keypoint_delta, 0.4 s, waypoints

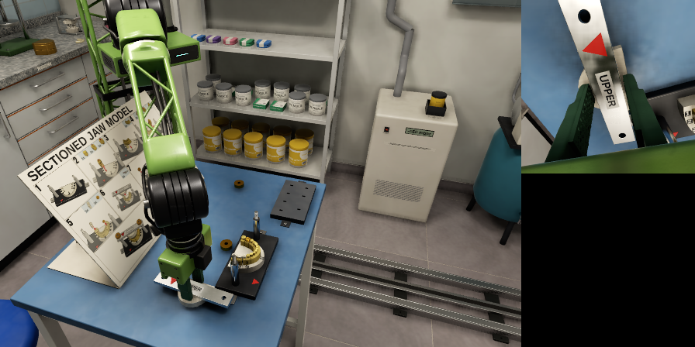R -142 630 490, 0 100 0, 37 0 93, 34. Base. Camera 1513, 0 57 82, 100 1 0

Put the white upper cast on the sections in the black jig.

R500502500502500504498500495
